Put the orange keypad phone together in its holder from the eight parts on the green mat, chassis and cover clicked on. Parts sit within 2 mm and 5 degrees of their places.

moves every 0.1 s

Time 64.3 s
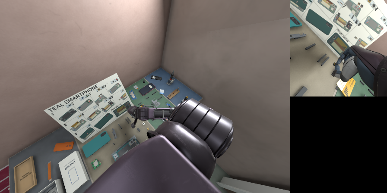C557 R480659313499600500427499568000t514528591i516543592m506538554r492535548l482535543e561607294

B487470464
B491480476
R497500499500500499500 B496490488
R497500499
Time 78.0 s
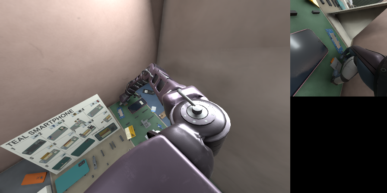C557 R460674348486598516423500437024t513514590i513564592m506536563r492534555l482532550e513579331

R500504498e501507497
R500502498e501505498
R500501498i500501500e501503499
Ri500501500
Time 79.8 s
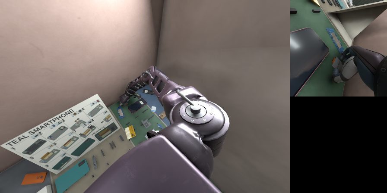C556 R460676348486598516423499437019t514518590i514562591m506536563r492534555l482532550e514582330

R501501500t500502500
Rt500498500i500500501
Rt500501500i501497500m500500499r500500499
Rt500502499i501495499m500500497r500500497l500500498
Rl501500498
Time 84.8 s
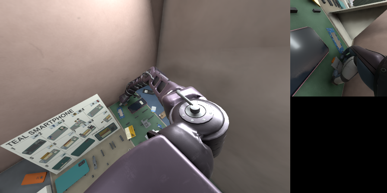C557 R460676348486598515424499435023t513514590i513564591m506536562r491534555l482532550e514582330

Ri501495500
Rt500502500i500495500
R502502500500500500500t500502500
Rt499498500i500495500
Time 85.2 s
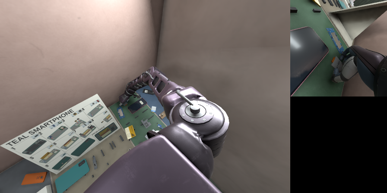C556 R460676348486598516424500435018t514518590i514561591m506536562r491534555l482532550e513582330

Rt500496500
hold
Ri500495500
R501502499
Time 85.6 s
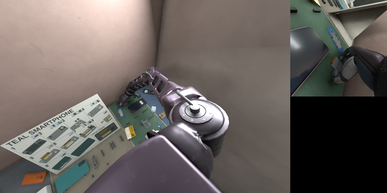C556 R460676348486598515424499435020t514515590i514559591m506536562r491534555l482532550e513583330

hold
Ri501496501
hold
Ri501496500
R502503500i501495500
hold
Rt500501500i500499500
Rt500504500i500497499m500500499r500500499l500501499
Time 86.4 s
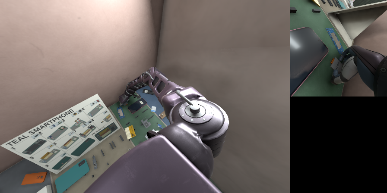C556 R459676348486598515424499435019t514514590i515556591m506536562r491534555l482532550e513583330

Rt500505500i500496499m500500497r500500497l501500498
R502502500
Rt500502499m500500497l501500498
Rm500500497r500500498l501500498
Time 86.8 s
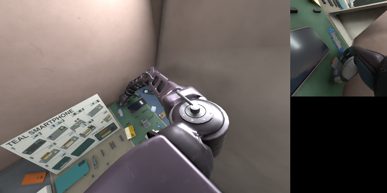C556 R460676348486598516424499435018t513517591i514558591m506536558r492534552l483533547e513583330

Rr500500498
R500499500m500500497r500500498l500500498
R500493499
R502486497
R509481488t500500499i501496498m500501499r500501499l500501499
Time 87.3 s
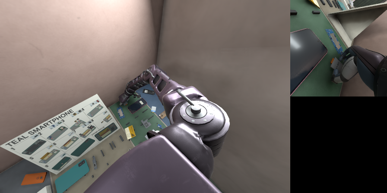C557 R460673348486598516424500435018t514517591i514557592m506536555r492533550l482533545e515579331

R517480477m500501500
R521483471m500500501l500501500
R521487472m500500502r500501501
R516491478i500497499l500500501
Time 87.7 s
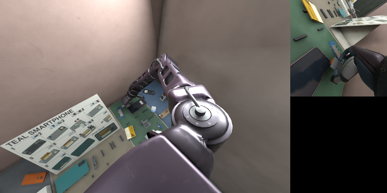C557 R467667338486598516424500435019t514516590i515557591m506537556r492534550l482534545e526570336

R511494484
R506497491
hold
hold
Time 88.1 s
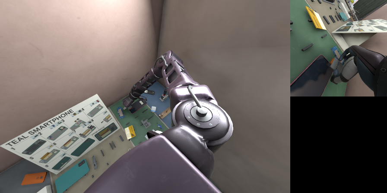C557 R470665334486598516424500435019t514516590i514557591m506537557r492535551l482534546e530568337

hold
hold
B500501499
B496506489
B491515474
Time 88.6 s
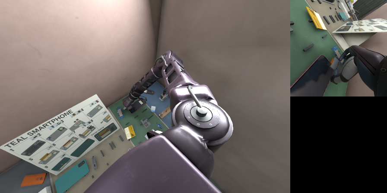C557 R470665334486598515424500435019t514516590i514557591m506537557r492535551l482534546e529567336

B488522465
B490520469
B494510483
hold
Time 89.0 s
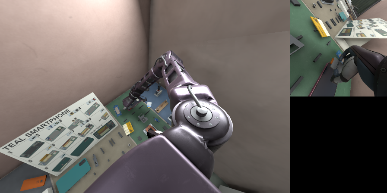C556 R471664336486598516424500435019t514516590i514557591m506537557r492535551l482534546e530568339

hold
hold
hold
hold
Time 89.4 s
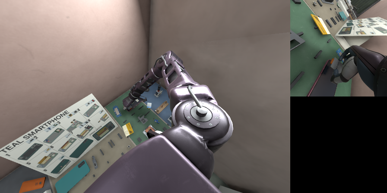C557 R470665334486598516424500435019t514516590i514557591m506537557r492535551l482534546e529568336

hold
hold
hold
hold
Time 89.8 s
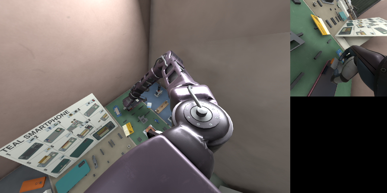C557 R470665334486598516424500435019t514516590i514557591m506537557r492535551l482534546e529568336

hold
R505496492
R513493484501500500500
R524495472505499502500
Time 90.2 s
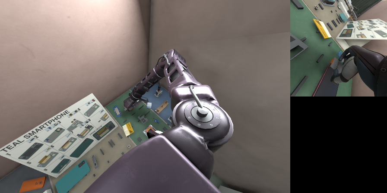C557 R474663331486598517424500435019t514516590i514557591m506537557r492535551l482534546e532566337

R533498462508499504500
R537499457509499505500
R537499457508499504500
R536500458505499501500
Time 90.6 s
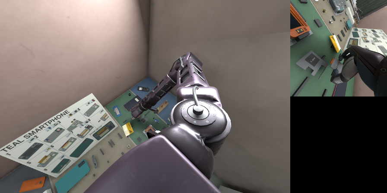C557 R488663314480594528425504434019t514516590i514557591m506537557r492535551l482534546e549568334

R536500458501499499500
R536500459497499497500t499501500
R535501460493499495500
R533501462487499493500
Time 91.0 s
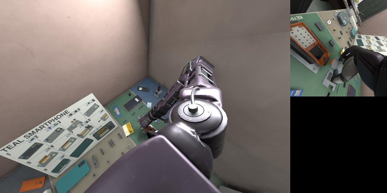C557 R503664298485596522426504433019t513516591i514557591m506537557r492535551l482534546e559569329

R530502466484499492500
R522506475487499494500
R513509484493500497500
R506507493
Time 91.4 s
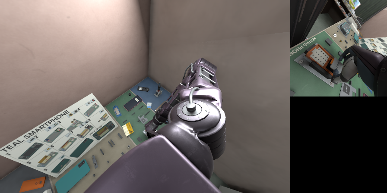C557 R511666288491599508426499432019t513516591i514557591m506537557r492535551l482534546e562570328

R502503498499500499500
hold
R498500500
hold
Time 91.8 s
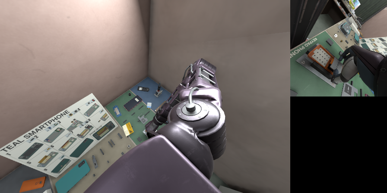C557 R511666288491599507427499432019t513516591i514557591m506537557r492535551l482534546e562570327

hold
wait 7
R498500500
hold
hold
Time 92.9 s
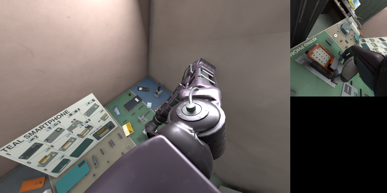C557 R511667289492599507427499432019t513516591i514557591m506537557r492535551l482534546e561570328

hold
R499504500501502500500
R499507500502503499500
R500506499502503499500
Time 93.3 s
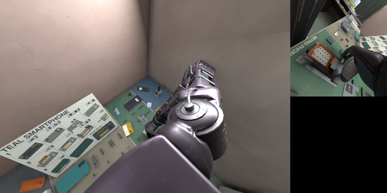C557 R511668289493599509425500434019t513516591i514557591m506537557r492535551l482534546e562572327

R499503499
hold
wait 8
R500499499
R500498499
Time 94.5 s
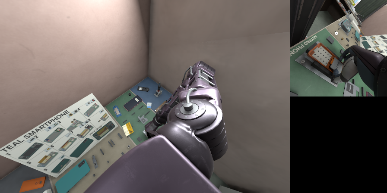C557 R511669289493599509424501435019t513516591i514557591m506537557r492535551l482534546e562573326

R500499499
R500501499
hold
hold
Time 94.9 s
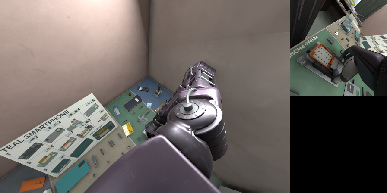C557 R511669288493599509424501435019t513516591i514557591m506537557r492535551l482534546e562573326

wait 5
Ri500499500
Rt500499500i500499500
Rt500498500i500502500
Rt499496500i499504500
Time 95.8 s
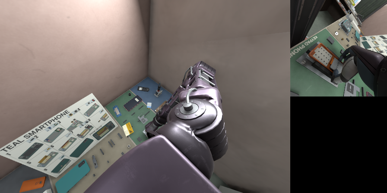C557 R511669288493599509424501435019t513515591i514557591m506537557r492535551l482534546e562573326

Rt500498500i499507500m500500501r500500501l500500501
Rt500501500m500500502
R499499499i499505500
R499498499
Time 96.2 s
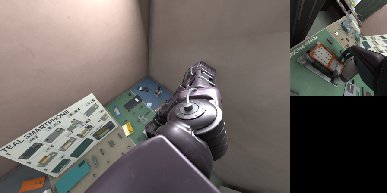C557 R511669288493599509424500435023t513514591i514563591m506537558r492535552l482534547e562573326

R499496500i500501500m500500501r500500501l500500501
R499494500m500500502r500500502
R500494499i500499500m500500503l500500501
Rr500500502l500500501
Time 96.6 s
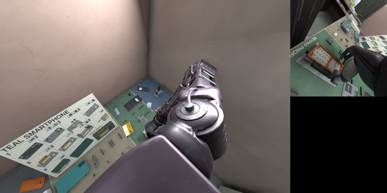C557 R511667289492599510424501435023t513515591i513564591m506537560r492535553l481534548e563571327

Rm500500502r500499502l501499502
Rl501499502
R499500500
hold
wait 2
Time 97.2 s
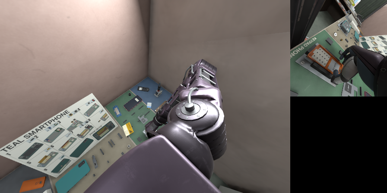C557 R511667289493599510424501435023t513515591i513564591m506537562r492534555l482533550e563571327

R495490502t499496500i499505500
R489482506502500501500
R473485516506502505500t500496500
R460494524510503508500e488503505
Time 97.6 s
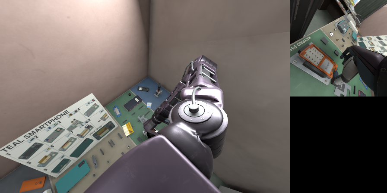C557 R506662292490599513424501435029t512511591i513568591m506537562r492534555l482533550e561568329

R452500529510503511500
R450502531509503512500
R451503531504504509500
R450503531501505506500
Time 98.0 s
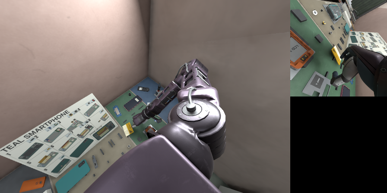C557 R487663305477594525421497439030t513510591i513568591m506537562r492534555l482533550e554573330

R449503531499505504500
R449504531497505502500
R449504531493505497500
R449504532489504491500
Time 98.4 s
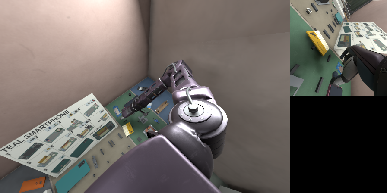C557 R466664317477595521417492445030t513510591i513568591m506537562r492534555l482533550e538575333

R449504532485504485500
R451504532484504482500e412482496
R463505524489503486500e438498489
R478507514495501493500
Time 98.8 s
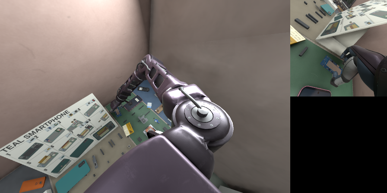C557 R449666329498600502414499450030t513510591i513568591m506537562r492534555l482533550e508570333

R493506505498501498500
hold
R500501500
hold
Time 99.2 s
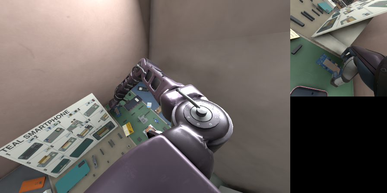C557 R446668331500600500413499451030t513510591i513568591m506537562r492534555l482533550e504572331

hold
R500499498
hold
hold
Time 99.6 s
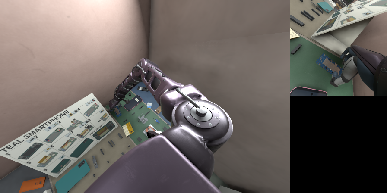C557 R446668331500600500413500451030t513510591i513568591m506537562r492534555l482533550e504572331

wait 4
R501499498
hold
hold
hold
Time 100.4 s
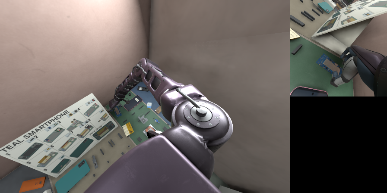C557 R447668330500600500413500450030t513510591i513568591m506537562r492534555l482533550e504572331

R500507498
R500514498
R500516498500500499500e500518492
R500513499
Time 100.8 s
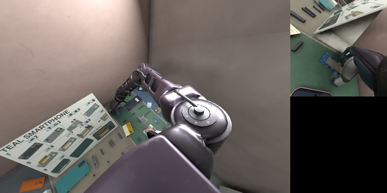C557 R447673330500600500413500450030t513510591i513568591m506537562r492534555l482533550e504577329

R501509499
R501506499
R500504499
hold
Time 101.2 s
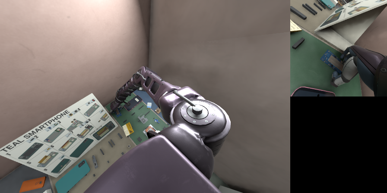C557 R447676330500600500413500451030t513510591i513568591m506537562r492534555l482533550e503580328

hold
R499502499
hold
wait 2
Rt500505500i500495501
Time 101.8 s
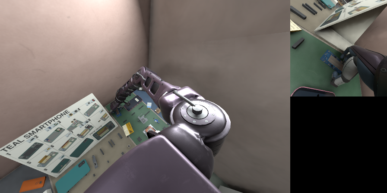C556 R446676331500600500413500451030t513510591i513568591m506537562r492534555l482533550e503580328

hold
hold
R501502499t501504500i501495500
Ri501495500
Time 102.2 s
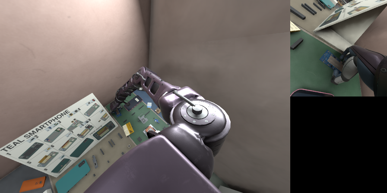C556 R446676330500600500413500451024t513515591i513565592m506537562r492534555l482533550e503581328

hold
Ri500495500
Rt500501500i500499500
R502502499t499499499i500498499
R502503499t500502499i501496499m500500497r500500498l500500498
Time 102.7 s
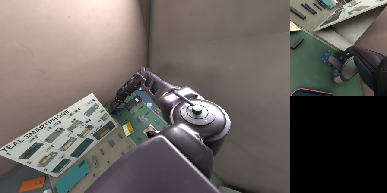C556 R446676330500600500413500451021t514516591i513564591m506537562r492534555l482533550e503581328

Ri501495499
Rt500503500r500500497
Rm500500497l501500498
Ri500494500r500500498
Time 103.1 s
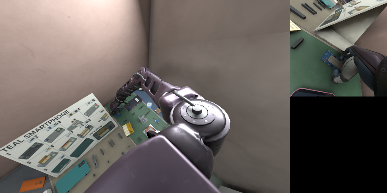C556 R446676330500600500413500451021t514516590i514563591m506537558r492534552l482533547e503581328

Rm500500497r500500498l501500498
R501503499
Rm500500498r500500498l500500498
hold
hold
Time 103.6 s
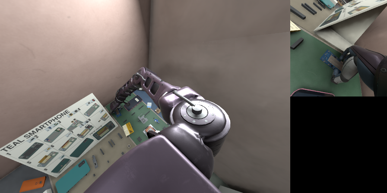C556 R446676330500600500413500451022t513516590i514563591m506537555r492534550l482533545e503581328

R501498499
R502496499m500500499r500501499l500501500
R501493499
R500490499
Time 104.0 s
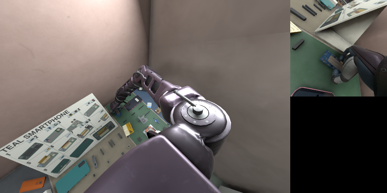C557 R447674330500600500413500451022t513515591i514562592m506537554r492534549l482534544e504579328

R500488499
R501489499r499501499l500501499
R500493499
hold
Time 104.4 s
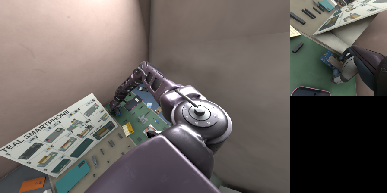C557 R447671330500600500413500451022t513515591i514562592m506537554r491535548l482535544e505575330

hold
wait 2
R509494493501500501500
R520490486502499502500
R535489477507498508500
